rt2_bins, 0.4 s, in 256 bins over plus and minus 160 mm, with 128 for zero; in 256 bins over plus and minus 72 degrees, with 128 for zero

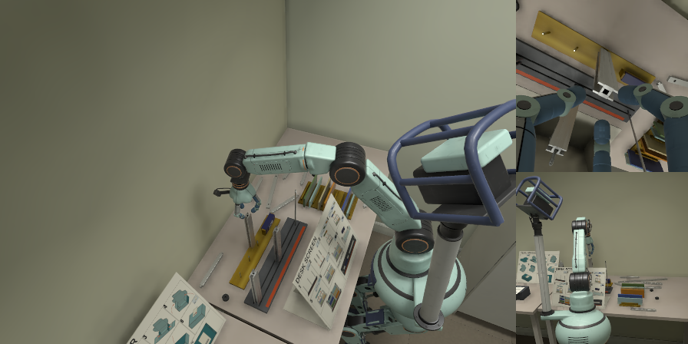R 556 30 272, -1 0 -100, -19 -98 0, 38, tips 0 -27 146, 23 14 147, -23 14 147. Base. Camera 229 728 1266, 24 -65 -72, -96 -27 -8

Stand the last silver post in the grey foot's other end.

0 129 128 124 128 128 128 187 128 128 128 128 128 128 128 128 128 128 128 128
